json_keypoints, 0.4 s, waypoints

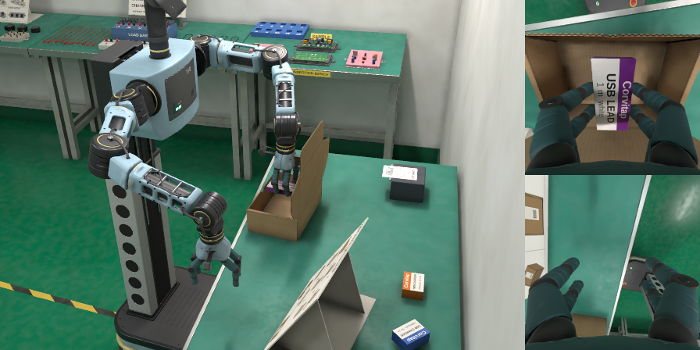R 457 -523 140, -2 9 -100, -97 -26 0, 88, tips 19 -52 131, 19 52 131, -19 52 131, -19 -52 131. L 474 -26 111, 0 0 -100, 3 100 0, 44, tips 19 30 131, 19 -29 131, -19 -30 131, -19 30 131. Base. Camera 1017 -1606 1193, -31 79 -53, 94 35 -2
{"right": {"points": [459.4, -533.9, 259.5, 508.9, -509.6, 140.0, 404.5, -537.2, 139.9], "thumb": [18.5, -52.2, 131.1], "index": [18.6, 52.0, 131.0], "middle": [-18.6, 51.8, 130.9], "ring": [-18.6, -52.1, 131.0]}, "left": {"points": [473.9, -26.1, 230.6, 474.5, 5.6, 110.6, 472.8, -58.0, 110.7], "thumb": [18.5, 30.4, 130.8], "index": [18.6, -29.5, 130.8], "middle": [-18.6, -29.7, 131.0], "ring": [-18.6, 30.1, 131.0]}, "base": [0.0, 0.0, 0.000]}

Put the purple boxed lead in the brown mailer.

{"right": {"points": [459.7, -533.9, 259.3, 508.9, -509.6, 139.8, 405.0, -537.1, 139.8], "thumb": [18.5, -51.8, 130.6], "index": [18.6, 52.1, 130.9], "middle": [-18.6, 51.9, 130.9], "ring": [-18.6, -52.5, 131.0]}, "left": {"points": [474.4, -25.3, 147.4, 474.8, -1.2, 27.4, 473.5, -49.7, 27.5], "thumb": [18.5, 20.3, 129.3], "index": [18.6, -13.0, 126.8], "middle": [-18.6, -12.6, 127.0], "ring": [-18.6, 13.1, 127.0]}, "base": [-0.1, 0.0, 0.000]}
